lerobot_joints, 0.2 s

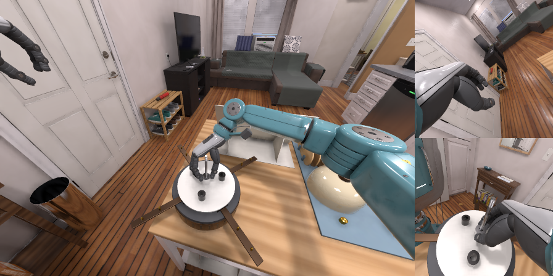R joints 94 17 -87 74 126 -76 -37, 445 3 167, -43 -6 -90, -11 99 -1, 20, tips 15 30 124, 22 65 125, 4 64 125. L joints 130 75 -76 109 78 -82 36, 508 387 463, 34 1 -94, -94 -5 -34, 33, tips 15 -23 124, 21 -71 125, 4 -71 125. Torso joints 257. Base. Head 0 39. Camera 174 0 543, 78 0 -63, 0 -100 0
{"right_j1.pos": 93.5, "right_j2.pos": 17.4, "right_j3.pos": -87.3, "right_j4.pos": 73.7, "right_j5.pos": 126.2, "right_j6.pos": -76.0, "right_j7.pos": -37.3, "right_grip.pos": 21, "right_thumb_x.pos": 14.5, "right_thumb_y.pos": 29.7, "right_thumb_z.pos": 124.3, "right_index_x.pos": 21.7, "right_index_y.pos": 64.6, "right_index_z.pos": 125.4, "right_middle_x.pos": 4.4, "right_middle_y.pos": 64.2, "right_middle_z.pos": 125.3, "left_j1.pos": 130.2, "left_j2.pos": 75.0, "left_j3.pos": -76.5, "left_j4.pos": 108.8, "left_j5.pos": 77.8, "left_j6.pos": -82.0, "left_j7.pos": 36.2, "left_grip.pos": 34, "left_thumb_x.pos": 14.6, "left_thumb_y.pos": -22.8, "left_thumb_z.pos": 124.5, "left_index_x.pos": 20.8, "left_index_y.pos": -70.6, "left_index_z.pos": 125.3, "left_middle_x.pos": 4.4, "left_middle_y.pos": -70.8, "left_middle_z.pos": 124.8, "t1.pos": 257.1, "forward.pos": 0.0, "left.pos": 0.0, "turn_left.pos": 0.0, "pan.pos": 0.0, "tilt.pos": 39.0}

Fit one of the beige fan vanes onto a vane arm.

{"right_j1.pos": 96.4, "right_j2.pos": 29.7, "right_j3.pos": -92.5, "right_j4.pos": 94.1, "right_j5.pos": 117.0, "right_j6.pos": -52.2, "right_j7.pos": -7.7, "right_grip.pos": 5, "right_thumb_x.pos": 16.8, "right_thumb_y.pos": 45.0, "right_thumb_z.pos": 119.8, "right_index_x.pos": 21.0, "right_index_y.pos": 54.5, "right_index_z.pos": 122.5, "right_middle_x.pos": 4.7, "right_middle_y.pos": 60.7, "right_middle_z.pos": 124.1, "left_j1.pos": 130.1, "left_j2.pos": 75.0, "left_j3.pos": -76.5, "left_j4.pos": 108.8, "left_j5.pos": 77.7, "left_j6.pos": -81.9, "left_j7.pos": 36.1, "left_grip.pos": 34, "left_thumb_x.pos": 14.8, "left_thumb_y.pos": -22.0, "left_thumb_z.pos": 124.5, "left_index_x.pos": 20.8, "left_index_y.pos": -70.9, "left_index_z.pos": 125.3, "left_middle_x.pos": 4.4, "left_middle_y.pos": -70.8, "left_middle_z.pos": 124.8, "t1.pos": 257.3, "forward.pos": 0.0, "left.pos": 0.0, "turn_left.pos": 0.0, "pan.pos": -0.1, "tilt.pos": 39.1}
